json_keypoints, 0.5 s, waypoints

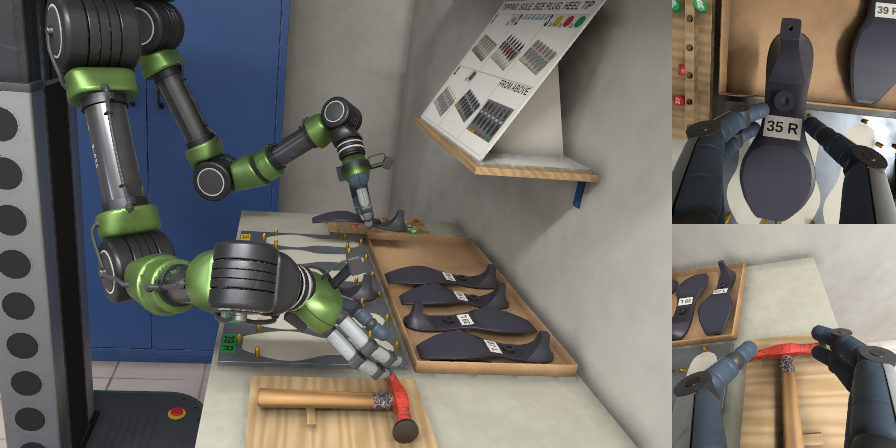R 535 -563 913, 82 0 -58, -2 -100 -3, 56, tips 0 -37 146, 12 36 147, -12 36 147. L 598 17 898, 32 4 -95, 1 -100 -4, 39, tips 0 29 145, 12 -24 147, -12 -32 147. Base. Camera 374 -1226 1321, 12 94 -33, 99 -9 9
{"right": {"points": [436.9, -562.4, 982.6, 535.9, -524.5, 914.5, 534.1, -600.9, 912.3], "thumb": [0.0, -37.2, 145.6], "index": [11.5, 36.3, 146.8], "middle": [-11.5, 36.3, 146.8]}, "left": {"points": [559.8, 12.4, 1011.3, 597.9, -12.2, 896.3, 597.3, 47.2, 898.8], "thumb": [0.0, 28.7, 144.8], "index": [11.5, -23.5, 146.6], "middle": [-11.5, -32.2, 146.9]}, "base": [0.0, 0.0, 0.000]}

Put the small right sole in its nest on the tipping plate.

{"right": {"points": [436.8, -562.5, 982.6, 535.7, -524.6, 914.6, 534.0, -600.8, 912.4], "thumb": [0.0, -37.4, 145.6], "index": [11.5, 36.3, 147.1], "middle": [-11.5, 36.3, 147.1]}, "left": {"points": [460.3, -30.2, 986.6, 497.6, -47.7, 871.7, 497.2, -2.7, 873.6], "thumb": [0.0, 14.1, 140.9], "index": [11.5, -13.5, 143.4], "middle": [-11.5, -17.0, 143.8]}, "base": [-0.1, 0.0, 0.000]}
